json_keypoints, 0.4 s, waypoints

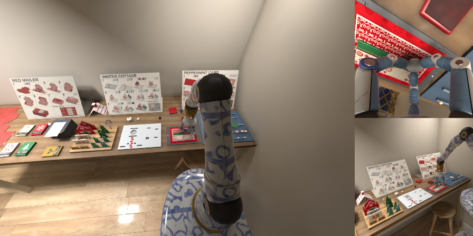R 503 25 24, 1 1 -100, -1 -100 -1, 26, tips 0 -20 132, 19 11 132, -18 10 132. Base. Head -5 49. Camera 18 144 726, 65 -6 -76, -9 -100 0
{"arm": {"points": [502.1, 24.6, 144.1, 503.0, 48.4, 24.3, 502.8, 2.5, 24.0], "thumb": [0.0, -20.3, 131.8], "index": [18.9, 10.7, 132.1], "middle": [-18.1, 10.3, 132.3]}, "base": [0.0, 0.0, 0.000], "head": [-0.086, 0.858]}

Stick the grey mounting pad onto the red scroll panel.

{"arm": {"points": [503.1, 24.5, 137.5, 504.0, 41.0, 17.7, 503.9, 10.1, 17.4], "thumb": [0.0, -20.0, 131.5], "index": [16.4, 9.9, 130.9], "middle": [-15.4, 9.3, 131.1]}}
